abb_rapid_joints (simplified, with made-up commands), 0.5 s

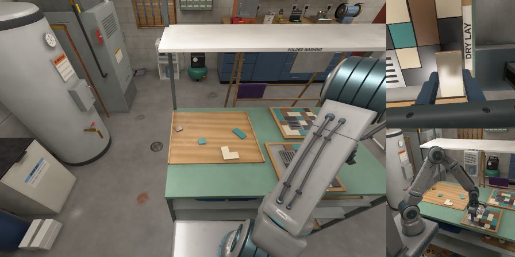R joints 31 32 -21 119 21 33 21, 350 -325 59, 0 0 -100, -100 -3 0, 38. Torso joints 545. Base. Camera 4 151 717, 69 1 -72, 2 -100 0
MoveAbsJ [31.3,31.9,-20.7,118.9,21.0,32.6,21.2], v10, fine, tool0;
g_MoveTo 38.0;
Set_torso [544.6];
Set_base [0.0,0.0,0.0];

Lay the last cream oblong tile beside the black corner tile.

MoveAbsJ [32.2,32.9,-20.5,118.7,20.9,32.1,20.1], v20, fine, tool0;
g_MoveTo 28.2;
Set_base [0.2,0.0,0.0];
